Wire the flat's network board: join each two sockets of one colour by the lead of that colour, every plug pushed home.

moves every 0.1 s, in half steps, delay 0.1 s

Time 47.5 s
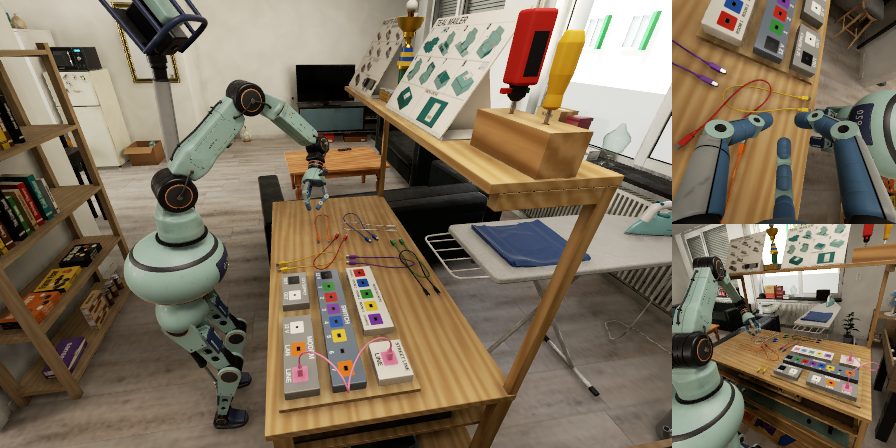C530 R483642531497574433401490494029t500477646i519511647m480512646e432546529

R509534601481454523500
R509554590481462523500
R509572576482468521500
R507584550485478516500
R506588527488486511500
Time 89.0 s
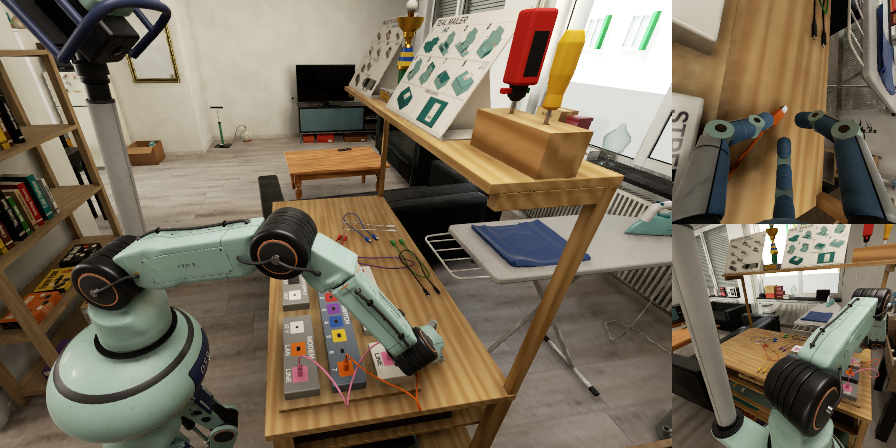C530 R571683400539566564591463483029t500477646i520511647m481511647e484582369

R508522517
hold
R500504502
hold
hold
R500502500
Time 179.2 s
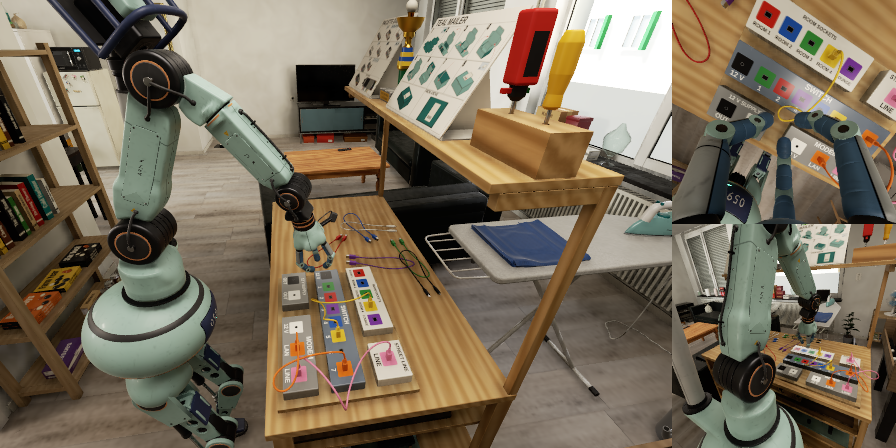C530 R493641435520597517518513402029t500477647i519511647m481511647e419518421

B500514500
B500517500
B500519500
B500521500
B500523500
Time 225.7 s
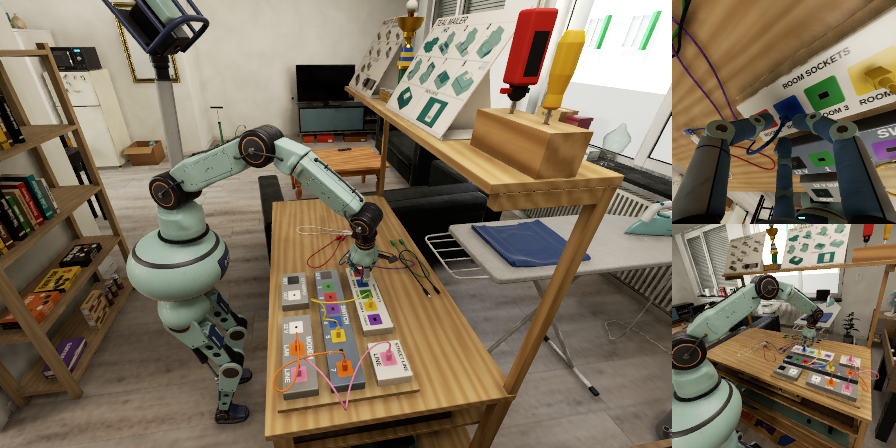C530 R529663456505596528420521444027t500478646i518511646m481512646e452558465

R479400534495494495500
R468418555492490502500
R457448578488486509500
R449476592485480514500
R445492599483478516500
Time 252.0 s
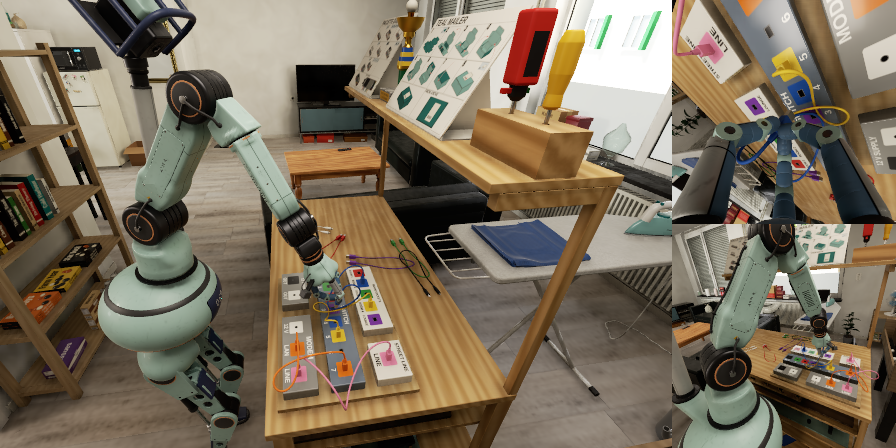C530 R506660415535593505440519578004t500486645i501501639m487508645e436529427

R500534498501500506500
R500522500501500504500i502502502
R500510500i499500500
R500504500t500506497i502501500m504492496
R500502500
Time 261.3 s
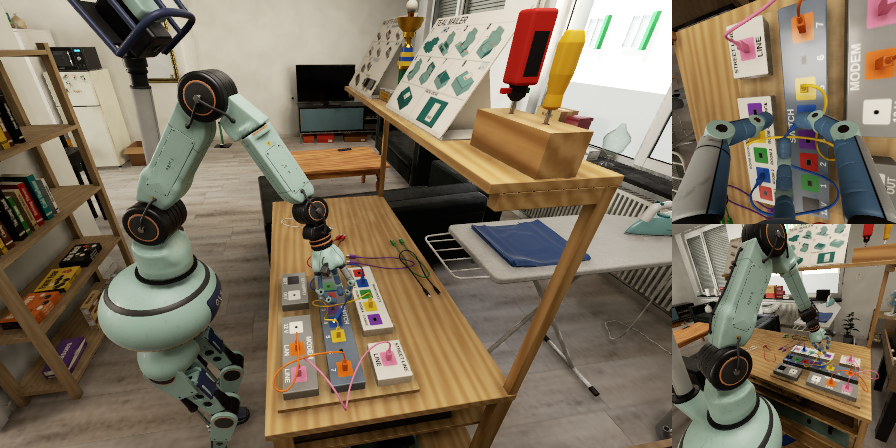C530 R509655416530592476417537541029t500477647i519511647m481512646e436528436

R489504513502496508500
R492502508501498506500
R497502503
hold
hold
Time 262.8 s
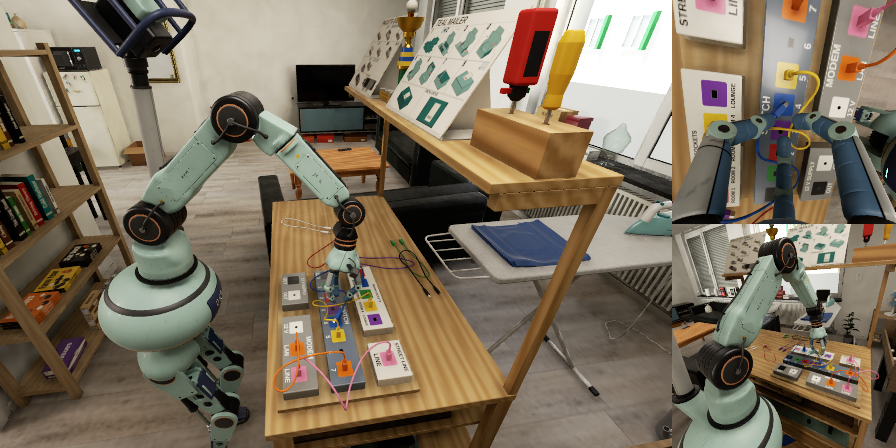C530 R509660419487597478403492522025t500479647i518510647m482510646e451541436

R504508501505496511500i501500500
R504506499
R502504500
hold
hold
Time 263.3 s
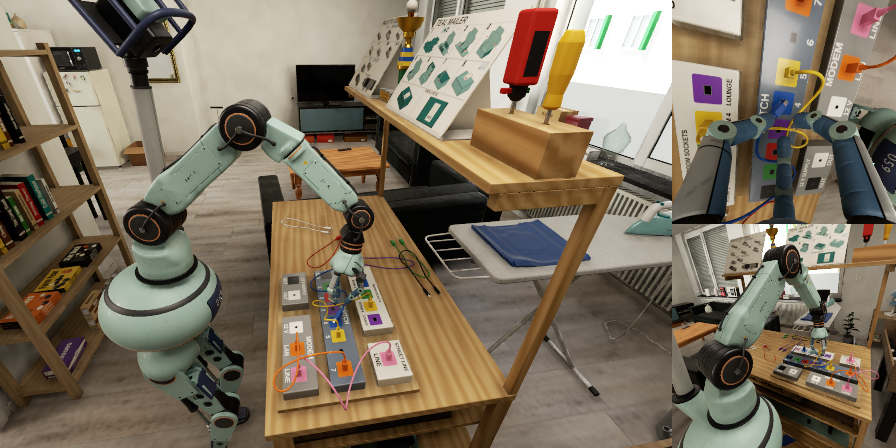C530 R510661419483596479403487520026t500479647i518510647m482510647e454544436

hold
R500502498
R500506498
R499514496500498500500
R499520496
R499526494499498502500
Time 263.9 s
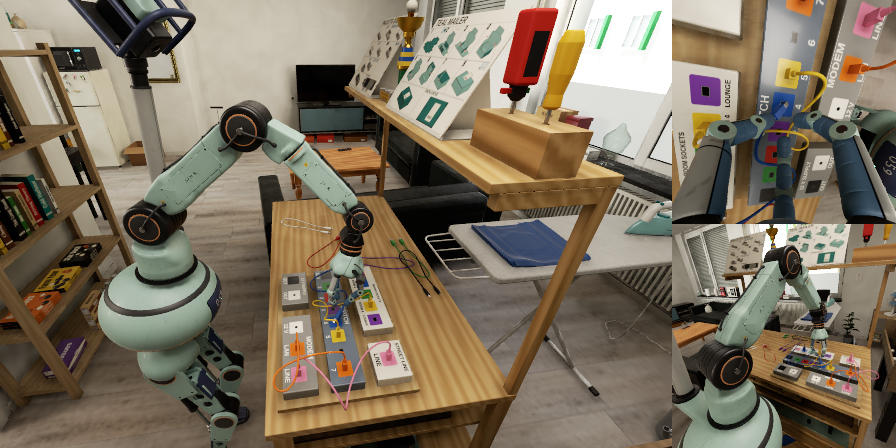C530 R509665418483596479403486519026t500479647i518510647m482510647e455545435

R499528494499498502500
R499530496
R497530497498498500500
R499526496498496500500
R500522498
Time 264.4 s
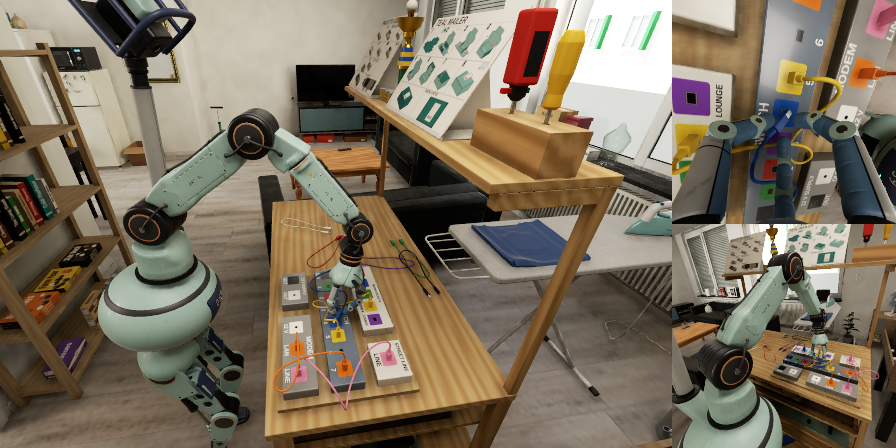C530 R509672417482596477402485517026t500479647i518510647m482510647e459549435

R500518500
R500512500
hold
R500502500
Rt500506500i495497500m504498500
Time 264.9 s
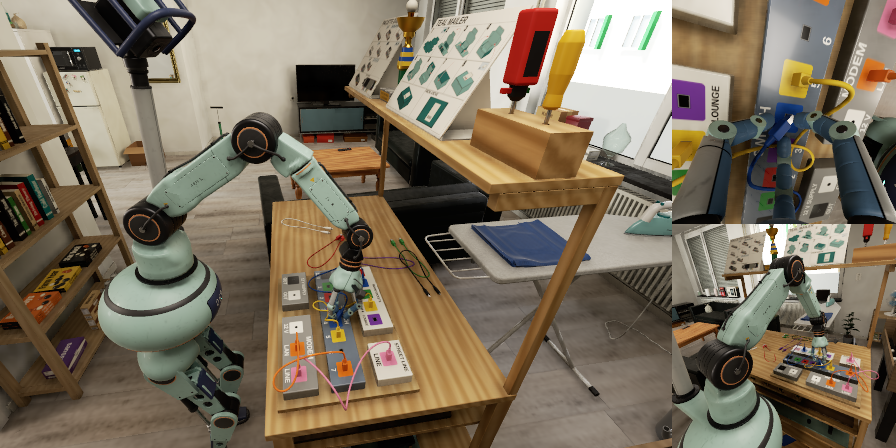C530 R509674417482596477402486516026t500479647i518510647m482510647e460551435

hold
Rt500506500m504498500
Rt500506500i495497500m504497500
Ri495498500m504497500
Rt500502499i498499499m502499499
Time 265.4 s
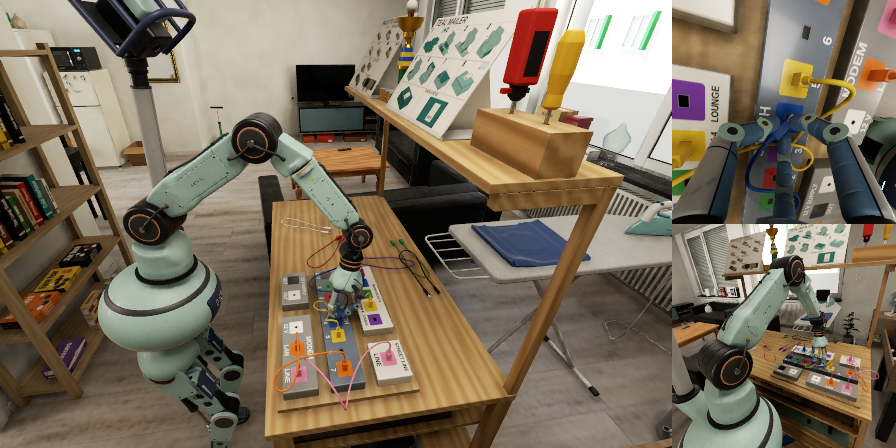C530 R509674417482596477402486516012t500487647i512507647m486508647e460551435

Rt500506497i493496496m508495496
Rt500508496i493496496m509494495
Rt500507497
hold
hold
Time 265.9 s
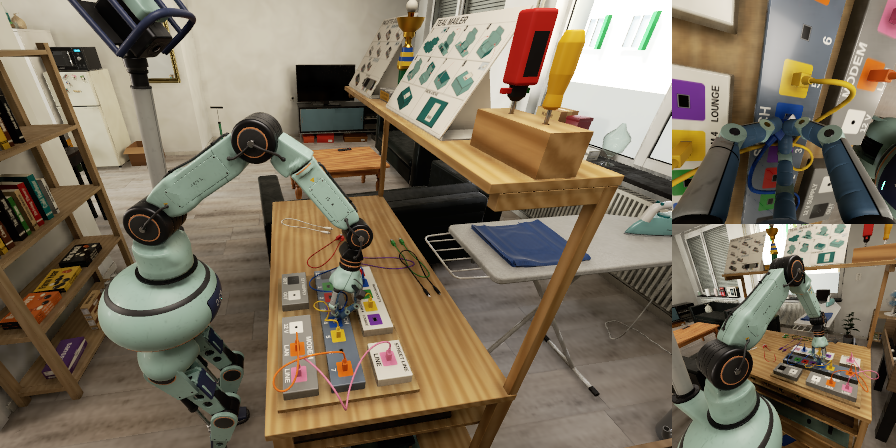C530 R509674417482596477402486516006t500489646i505503644m488509647e460551435

hold
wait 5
R500496500
R500494500
R500488500
R500482500
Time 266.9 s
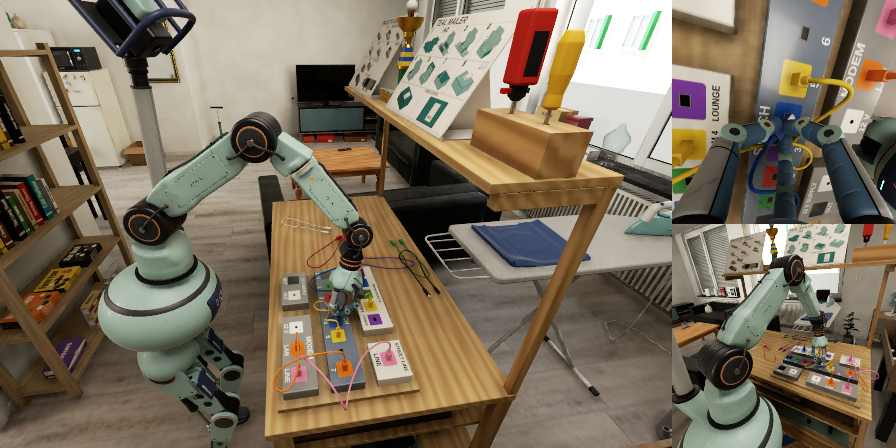C530 R509673417482596477402485516006t500489646i505503644m488509647e459550435

R500478500
R500478500
R500484500
R500490500
hold
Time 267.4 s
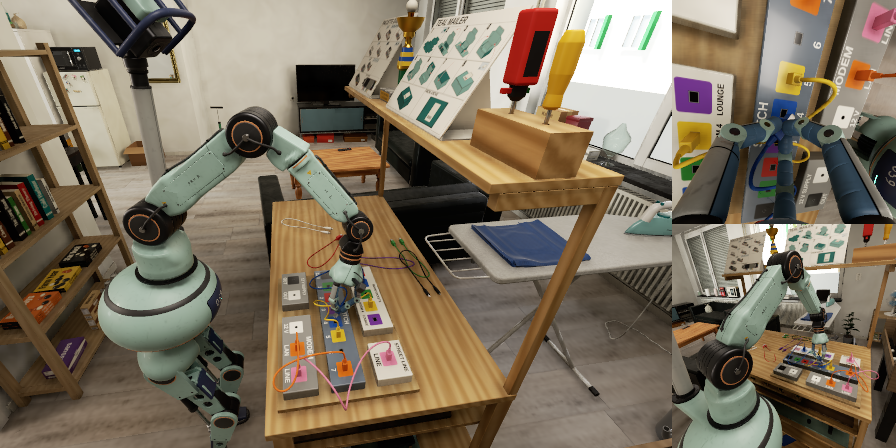C530 R509668417482596477402486516006t500489646i505503644m488509647e457547435

hold
hold
R504486499499504496500t500509496i495497497m512491494
R508474498496510493500t500513494i490494494m517488490
R508474498492524485500t500513493
R507480496490538482500
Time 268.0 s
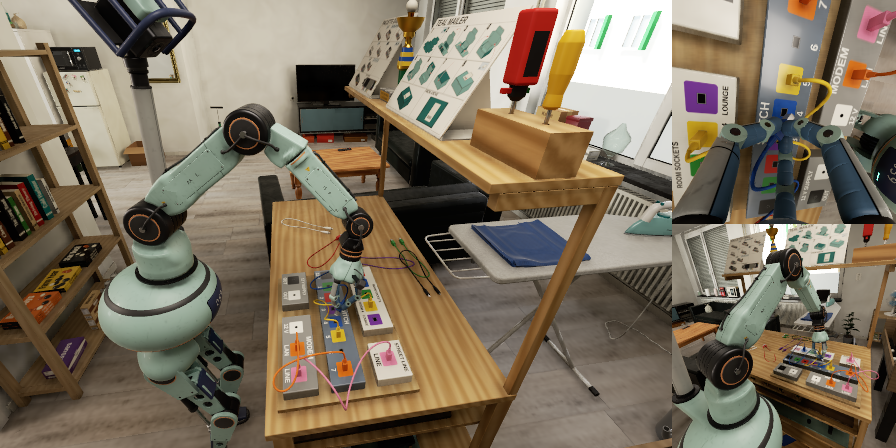C530 R510665417485596477403490522003t500490646i503502642m488509647e455544435

R507480496489546478500t500508496i498499499m510492494
R507482494488552476500t500507496i499499499
R507484494488554474500
R505486495490556476500t500508496
R506486492492556473500t500509496i497498498m512491493
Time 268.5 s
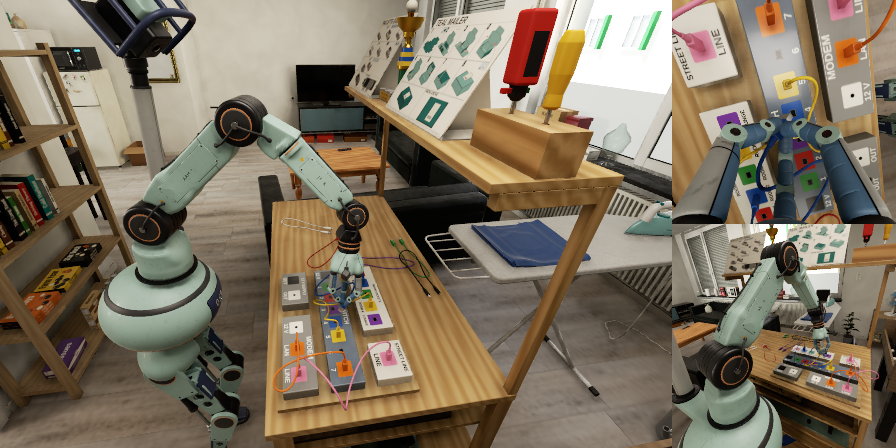C530 R512660415494596471424514563003t500489646i503502642m488509647e451540436

R506490490494556473500t500511495i495497497m513489492
R506492488494554473500
R505492486496554474500t500510495
R501496487498556474500t500506497i500500501m508492495
R495498489498556474500t500505498i501501501m507493496
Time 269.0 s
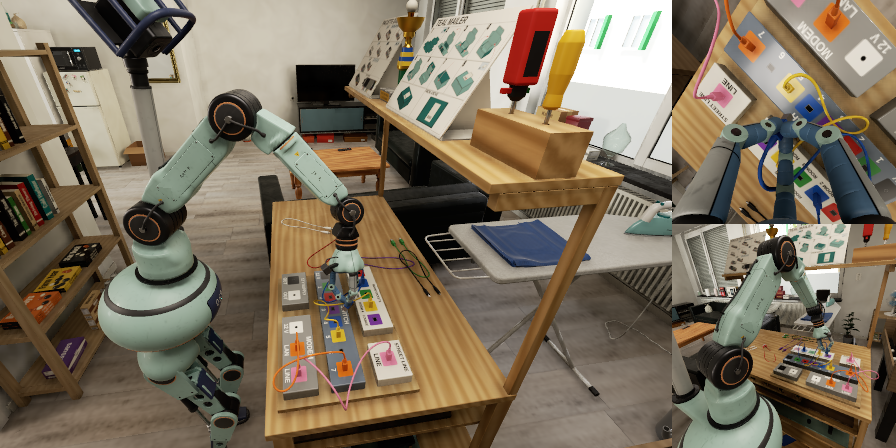C530 R514657412503595468477532592003t500490647i503502642m488509647e448538436

R492502492498556476500
R486506495498558476500
R485508499500558475500t500505497i501500500m506493496
R484510502502556475500t500504498i502501501m504494497
R486512503502556475500t500503498
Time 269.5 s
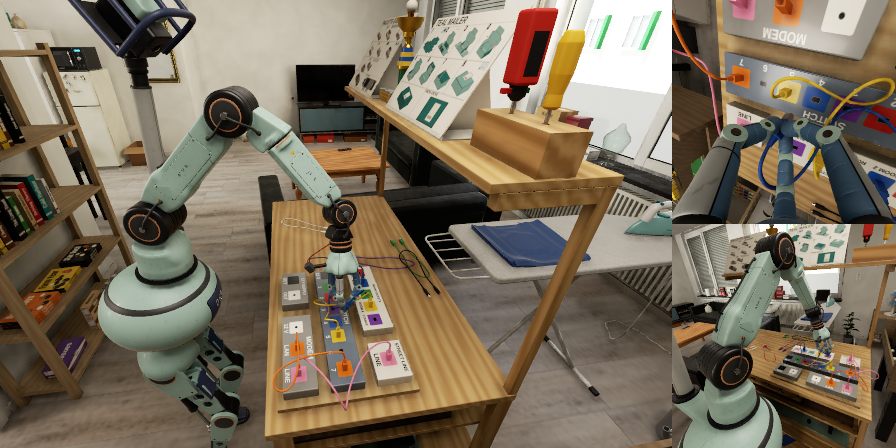C530 R511659411507593465534531589005t500489647i504503643m488510647e446536436

R487514505502556475500t500505497i501500500m506493496
R487514507505554476500t500507497i498498499m508492495
R490516509505550478500t500509496i495497497m510491494
R492516508504540483500t500512494i492495495m514488491
R492516510505532486500m514489491
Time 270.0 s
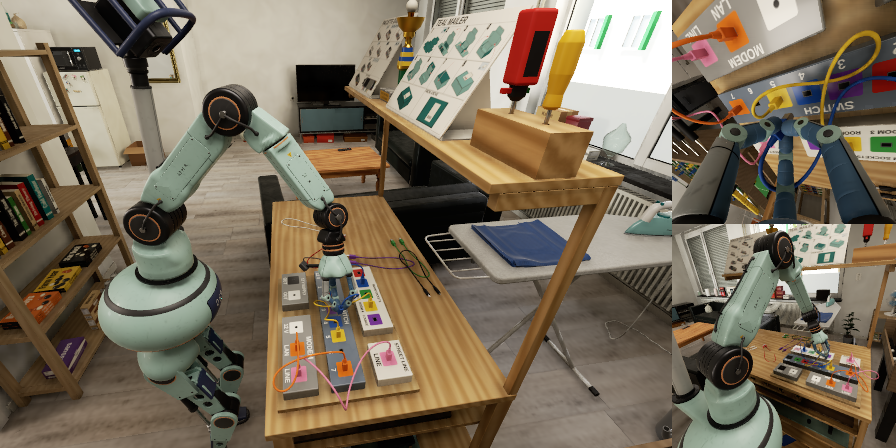C530 R508662413510593465573517566004t500489647i504502643m489510647e446536437

R492516510503518493500t500510495i495497497m513490492
R494518510502506500500t500508496i498499499m510491494
R497512507500500502500t500506498i500500501m507493496
R499506504i501501501
Rt500506497
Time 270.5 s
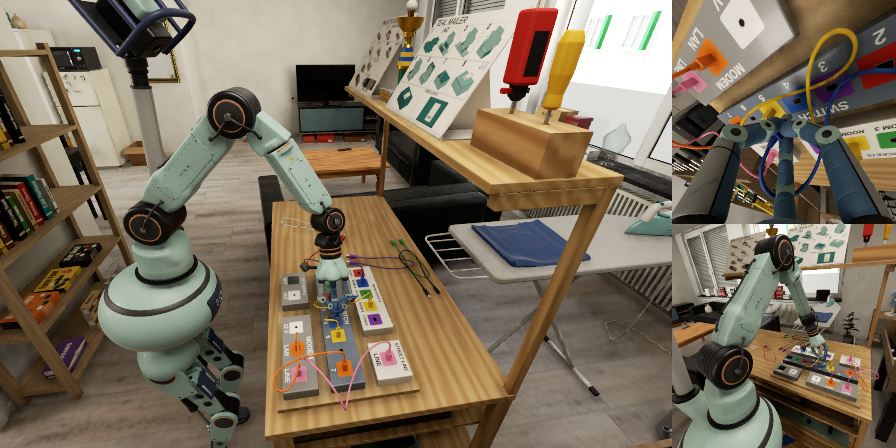C530 R507666415509593465581513557004t500489647i503502643m489510647e448538438

Rt500505498i502501501m505494497
Rt500504498
hold
Rt500504498i502501501m504494498
Rt500503498i503501501m503495498
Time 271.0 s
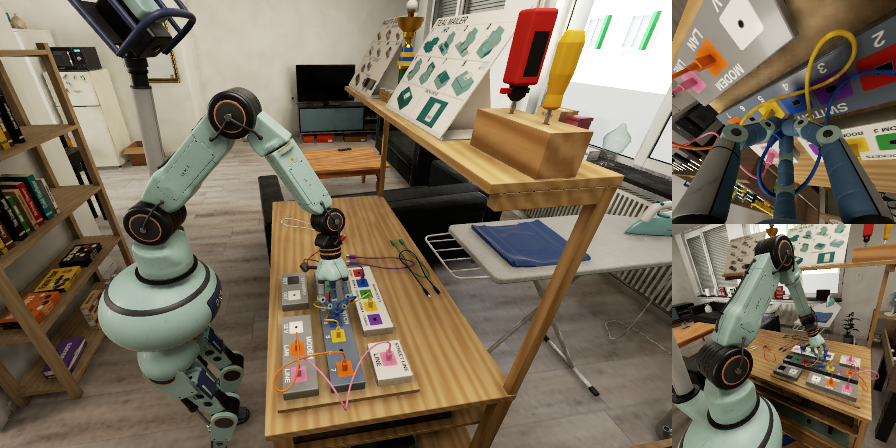C530 R506666415509593465581513557005t500489647i505503644m489510647e448538438

R500504502502502501500m502495498
R499508504505504503500t500503499i502501501
R497510505t500505498i499500500m505494497
R499510502502504501500t500508497i495497498m509493496
R499510502502504501500t500508496i495497497m509493495
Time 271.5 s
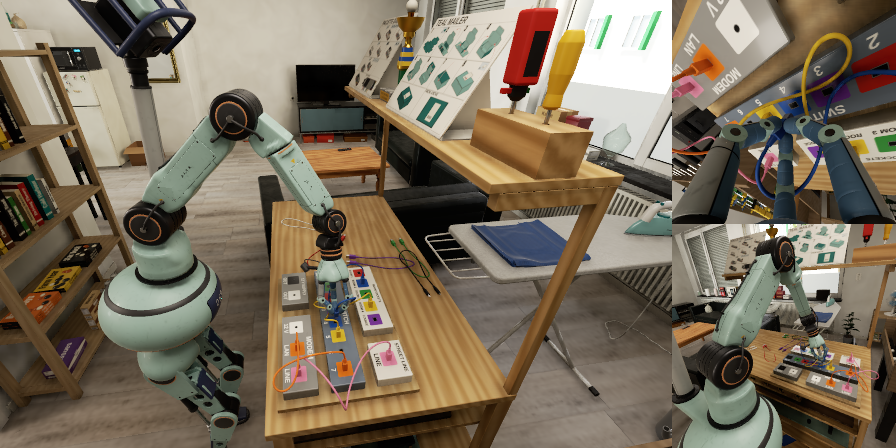C530 R506668416507594467582513556007t500489647i507504645m488509647e449539438

R500510502502502501500t500506497i497499499m507493496
R500510502t500505498i501500500m505493497
R500512500t500504498i502501501m504493497
R500512500t500503498m503494497
R500510500m503494498
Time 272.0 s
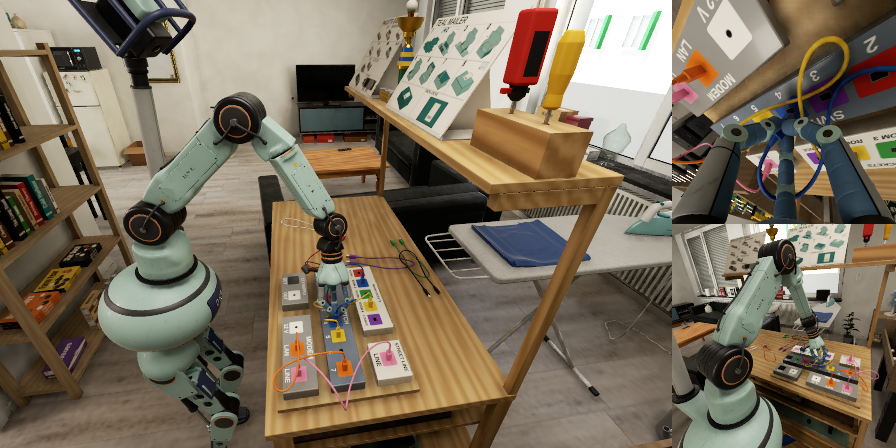C530 R506671416506595468582513555006t500489647i506503644m489510647e451541438

R500508500t500503499i502501501m503495498
R500506500t500505498i499500500m505494497
R500504500t500507497i497498498m507493496
R500502500i497499498m506493496
R500502498t500505498i499500500m505494497
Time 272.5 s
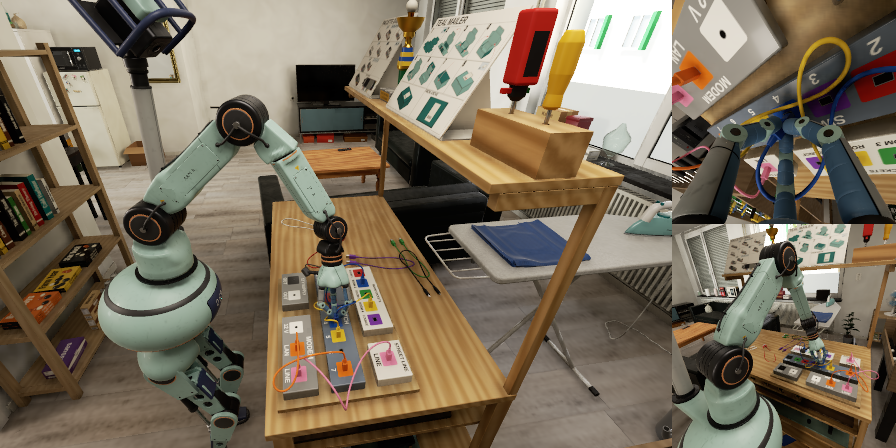C530 R506673416506595468582513555005t500489647i505503644m489510647e452542438

R499502496t500504498i501501501m504494497
Ri502501501
Rt500504499i502501501m503495498
Rt500503499
hold
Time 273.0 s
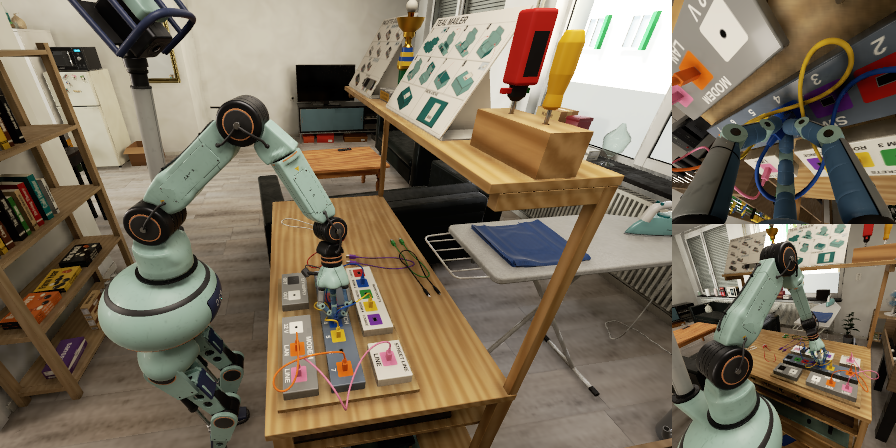C530 R506673416506595468582513555006t500488647i506504645m489510647e452542437

Rt500504498
R500502502498500499500t500507497i496497498m508492496
R501502504494500499500t500510495i494496496m510491494
R499502506489500498500i494496496
R499502506487500499500m510491494
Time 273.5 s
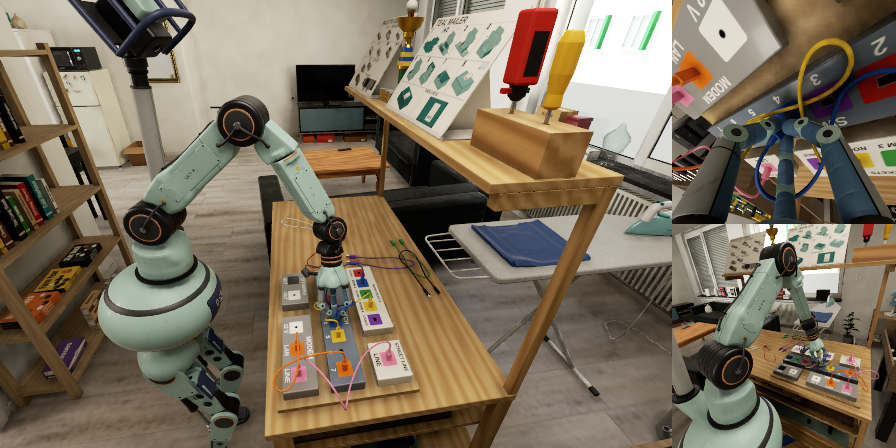C530 R506673416506594465583515554004t500489647i505503644m489510647e453542439

R499504506485500499500
R499504506485500497500t500507497i499499500m507492496
R499504506487500497500i498499499m508492495
R499504506489500498500m509491495
R499506504t500509496i496498498m510491494
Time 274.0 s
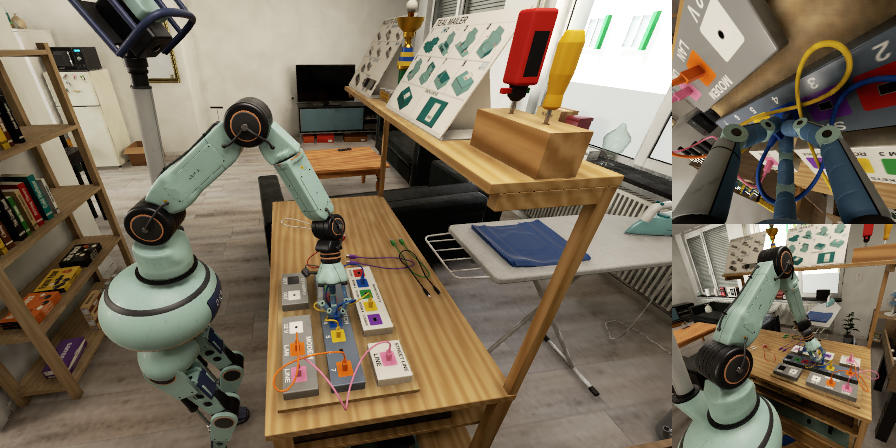C530 R506674418508588454583519552004t500489647i504502643m489510647e454544444

R500506500
R500506500
R500508500
Rm511490494
hold
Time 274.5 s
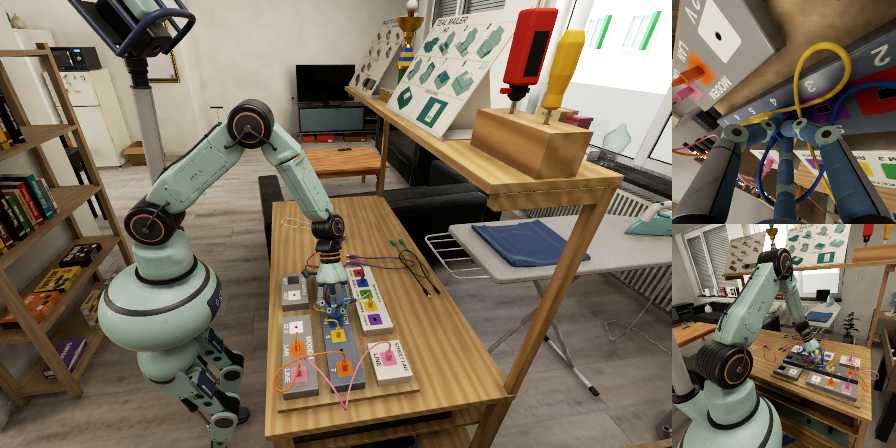C530 R506675418508588452583520552003t500489647i503502643m489510647e455545444

hold
R500500500
hold
hold
hold
R500500500
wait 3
Rt500510495
Rt500506497i500500499m507492495
R500502498t500498498i508504502m500497497
Rt500492499i513507503m494500499
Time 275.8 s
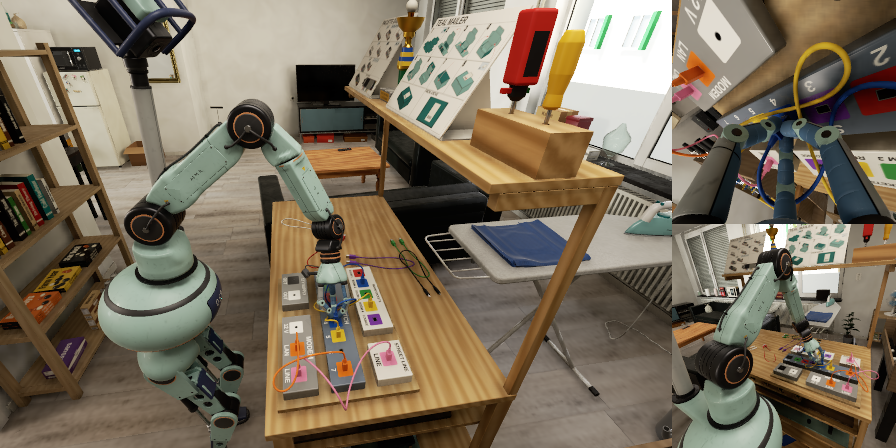C530 R506675418508588453583520552005t500488647i504503643m489510647e455545444

Rt500491499i513507503m493500499
Rt500493500i510506502m493501500
Rt500497501i508504502m497501501
Ri506503502
Ri502501501m501500500
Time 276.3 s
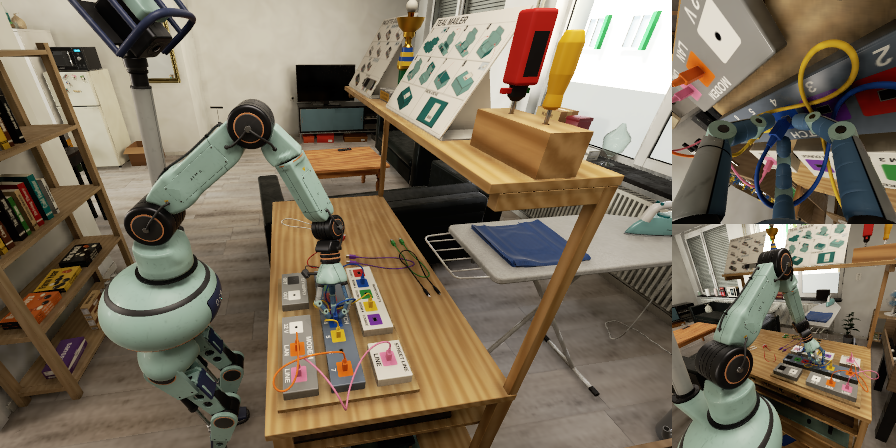C530 R506675418508588453583520552025t500479647i518511647m482510647e455545444

R499494496511498504500t500506497i493496497m508496496
R501488494526496506500t500509496i487492494m512493494
R502486489532496507500t500499500i501500500m499501500
R504486489534496506500i505503502m495502502
R504486491534496506500m493502503
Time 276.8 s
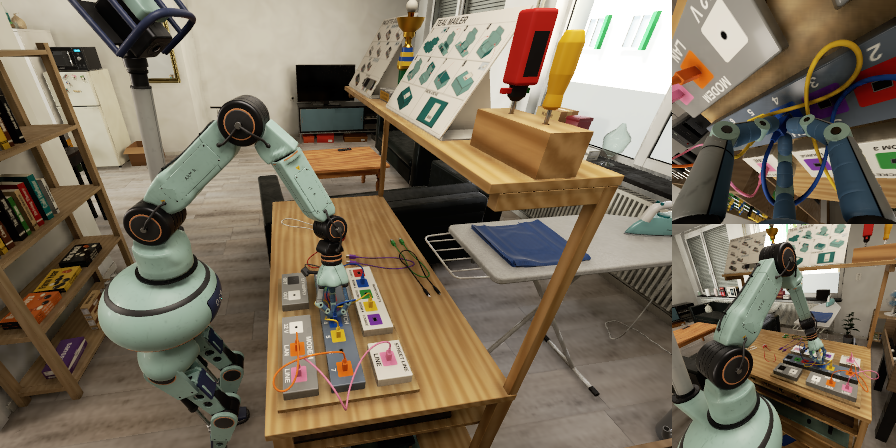C530 R506673417505596473581513558018t500482646i514508645m486509645e452541436

R504486491532494507500t500498501m495501502
R504488489532494507500
R504490491532494507500
R503494495521496503500
hold
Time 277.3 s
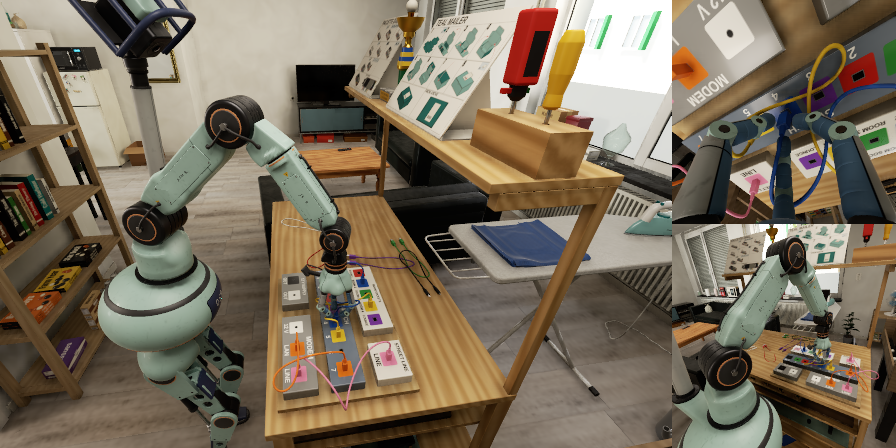C530 R507670415500600499578501563024t500480647i517510646m482510647e450541427

R500498500502500500500
Rt500505500i497498501m504498500
Rm505497500
Rt500505500i496498500m506497499
Rt500505500i495497500m506497500
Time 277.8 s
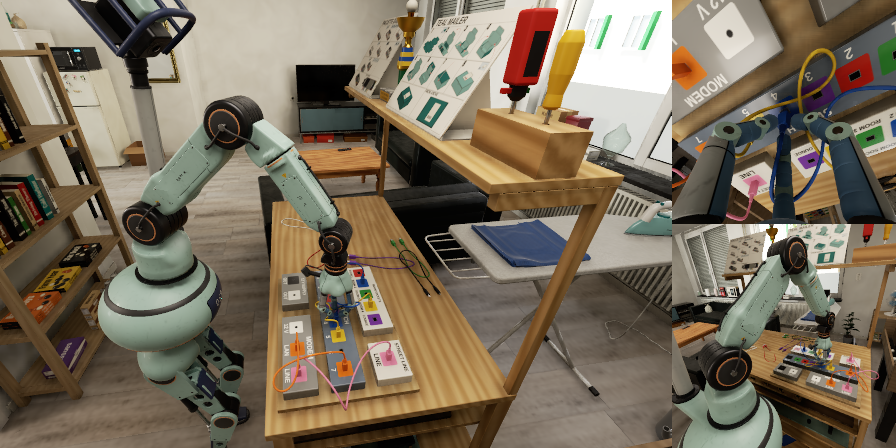C530 R507670415500600500578500563016t500485647i514508647m486508647e450540427

Rt500505500i495497500m505497500
Rt500505500i495497500m505497500
Rt500505500i495497499m501499499
Rt500500499i495497500
Ri495497500
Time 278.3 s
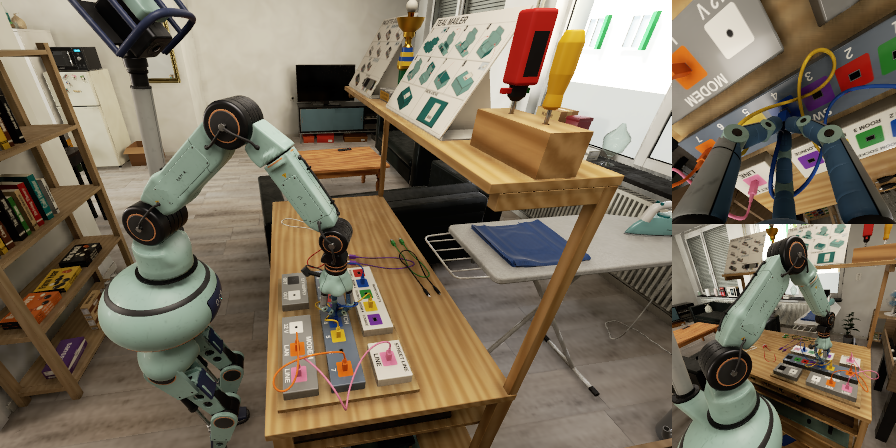C530 R506669415500600500578500563005t500489647i507504647m489507647e450540427

Rt500499499i495497500
Ri495497499
Rt500503499i495497497m505497498
Rt500512494i484491489m516491490
Rt500520488i476486479m526485481
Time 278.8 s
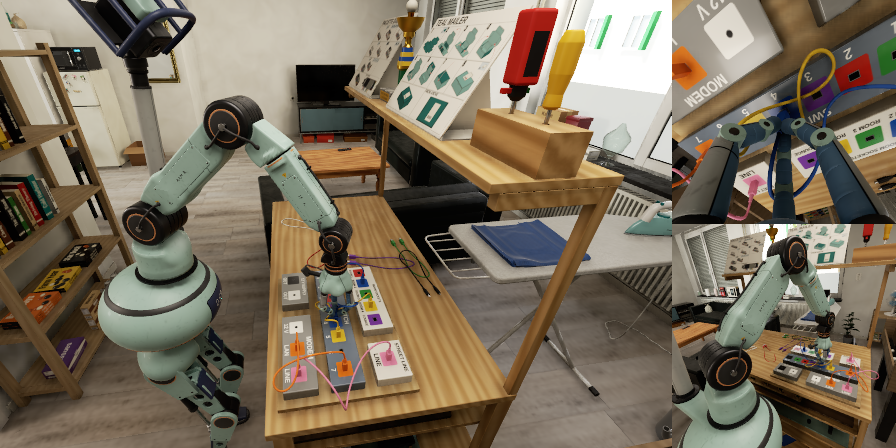C530 R506670415500600500578500563000t500490646i503501646m493506646e450540427

Rt500522486i473484475m528483477
Rm523484481
hold
Rt500496502i501502501m497498503
Rm498497503
R502502500m500496502
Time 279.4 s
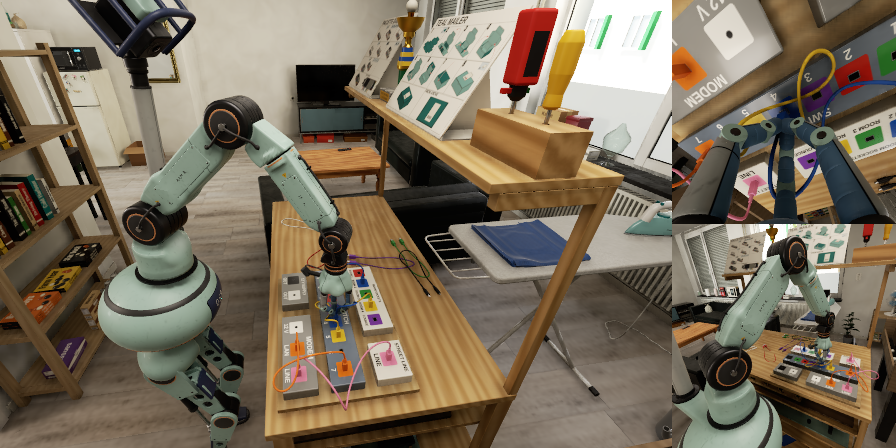C530 R506669415500600500578500563001t500488647i506500647m496506646e450540427

R502508500m501495501
R502514501m502495500
R501518504m502495500
R499522504m502495501
R498520500t500502499i494502498m500495500
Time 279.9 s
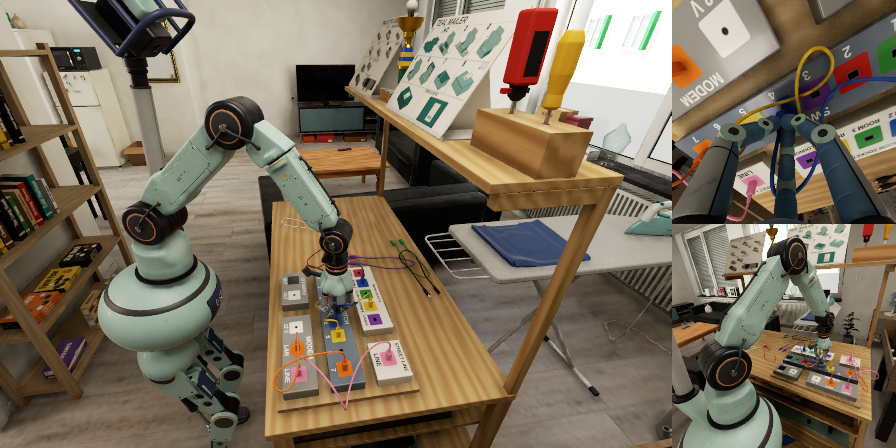C530 R507670416501600500578499563002t500486647i509499648m499505646e451541427

R498520499t500512494i482496490m508491493
R500520498t500521489i472490481m518485484
R500520498t500525485i466487474m523481477
R501520498i469488476m521482479
R503520495
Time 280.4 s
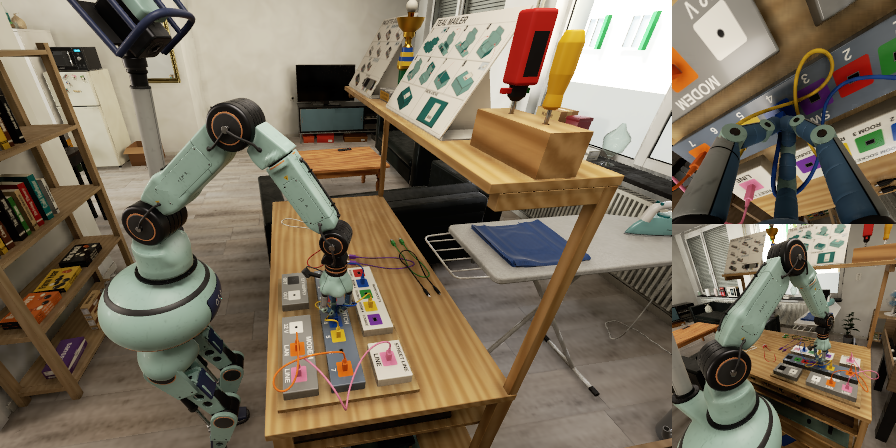C530 R507672416500600500578500563000t500489646i506497646m502505644e452542427

R503520495
hold
hold
R503506495t500521487i471490478m519485481
R505510495t500512493i482497489m508491491
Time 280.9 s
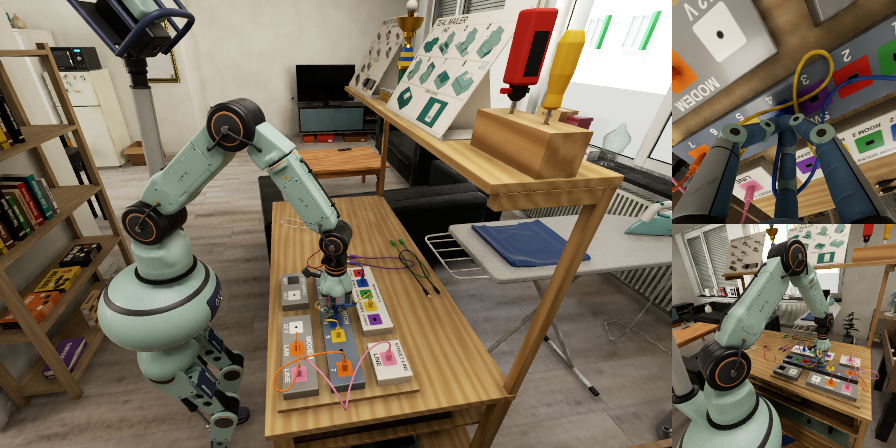C530 R506672416500600500578500563000t500489646i507496646m503505644e451542427

R505508495t500500499i499507498m491498500
R503502495t500496500i505510501m485502503
R503492495t500494501i508511502m480504504
R503484497t500494501m482505504
R500478498t500494501i506506501m483505502
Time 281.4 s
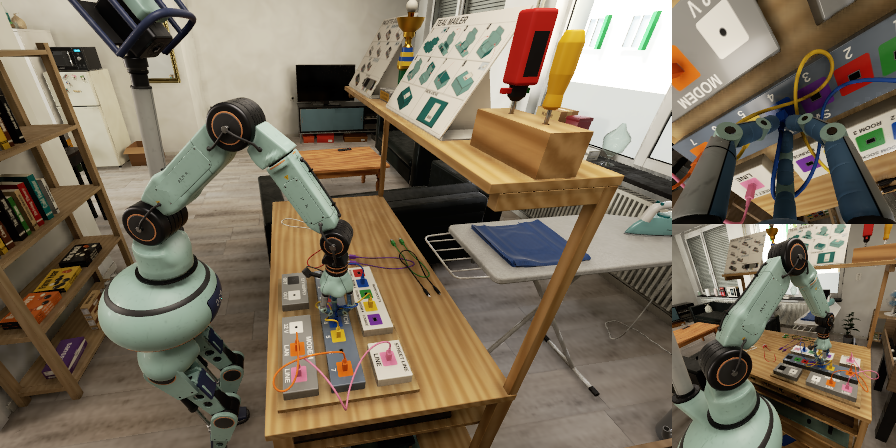C530 R507670416500600500578500563016t500483647i514506647m486509646e451541427

R500472500t500495500i504504500m486504501
R500460500t500496500i504504500m488503500
R500450500
R500442500i502501500m497501499
R500444500m500500499
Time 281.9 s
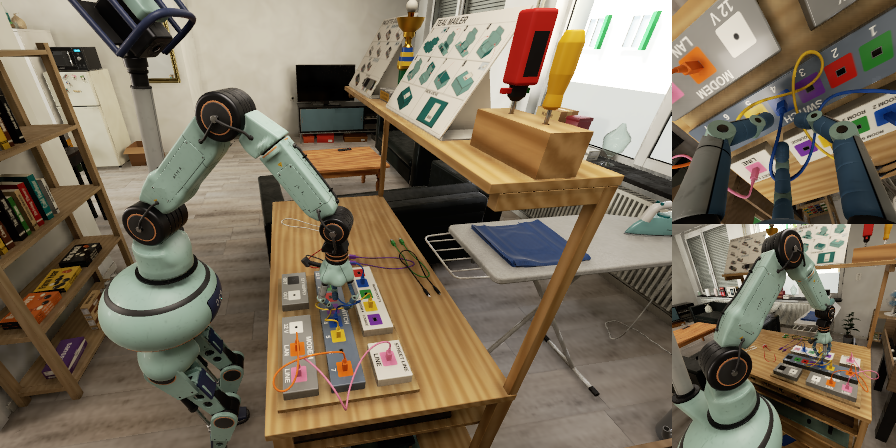C530 R507658416500600500578500563034t500478647i519511647m472513647e445535428

R500458500m502500500
R498474500m506499501
R500486500m507498501
Rm506498500
hold
